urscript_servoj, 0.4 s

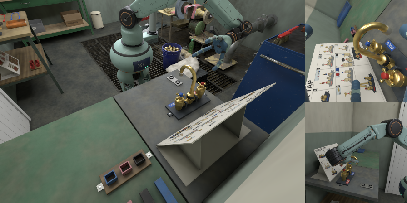R joints -32 54 67 -60 108 -50, 537 94 248, -1 -97 -24, -7 25 -97, 137, tips 0 -77 147, 66 38 147, -67 38 147. Torso joints 318. Base. Camera 919 -479 600, -57 39 -72, 57 82 0
servoj([-0.5528, 0.9444, 1.1636, -1.0545, 1.8849, -0.8758])
rq_move(9)
set_thumb([0.000, -0.077, 0.147])
set_index([0.066, 0.038, 0.147])
set_middle([-0.067, 0.038, 0.147])
set_torso([0.318])
set_base([0.000, 0.000, 0.0000])

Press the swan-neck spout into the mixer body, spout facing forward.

halt
